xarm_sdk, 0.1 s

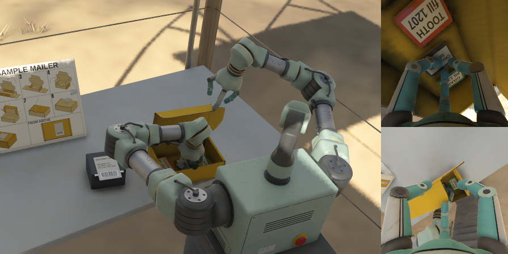R 553 -116 265, 27 13 -95, -88 -37 -30, 58, tips 0 -37 146, 32 19 147, -32 19 147. L 510 -8 34, 36 -11 -93, 93 0 36, 18, tips 0 17 147, 14 -7 144, -17 -9 147. Base. Camera -704 685 1291, 69 -39 -62, -40 -91 12
right.set_servo_cartesian([552.8, -116.2, 265.2, -162.7, 1.0, -66.7])
right.set_gripper_position(349)
right.move_thumb(0.0, -36.6, 146.4)
right.move_index(32.2, 18.7, 146.8)
right.move_middle(-32.5, 19.2, 146.6)
left.set_servo_cartesian([510.0, -7.9, 33.5, 158.8, 5.6, 87.6])
left.set_gripper_position(108)
left.move_thumb(0.0, 16.8, 146.5)
left.move_index(13.8, -6.6, 144.5)
left.move_middle(-16.6, -9.0, 147.3)
base.move(0.0, 0.0, 0.0)

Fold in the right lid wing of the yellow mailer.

right.set_servo_cartesian([553.9, -116.3, 264.7, -162.8, 0.9, -66.7])
right.set_gripper_position(348)
right.move_thumb(0.0, -36.8, 147.0)
right.move_index(32.6, 18.9, 146.7)
right.move_middle(-32.6, 19.3, 146.7)
left.set_servo_cartesian([508.6, -3.5, 19.8, 159.6, 5.3, 88.0])
left.set_gripper_position(222)
left.move_thumb(0.0, 16.5, 146.8)
left.move_index(40.8, -35.6, 152.5)
left.move_middle(-6.6, -5.0, 142.3)
base.move(-0.1, 0.0, 0.0)
